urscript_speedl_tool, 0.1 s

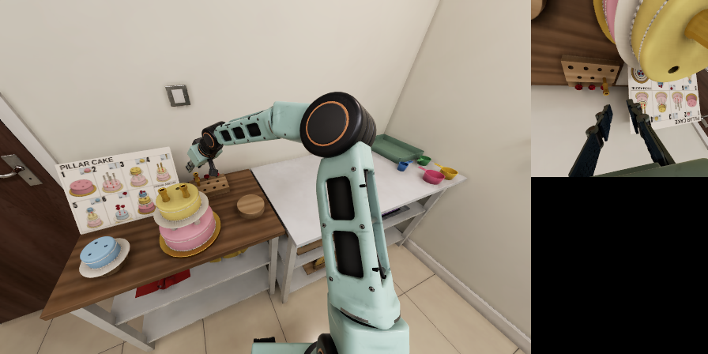R -295 406 617, -55 69 47, -65 -1 -76, 34. Base. Camera 650, 0 60 80, 100 0 0

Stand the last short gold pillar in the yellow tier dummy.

speedl(in_tool([0.012, -0.117, 0.202, 0.15, -0.03, 0.15]), a=5)
rq_move(192)
set_base([0.000, 0.000, 0.00])
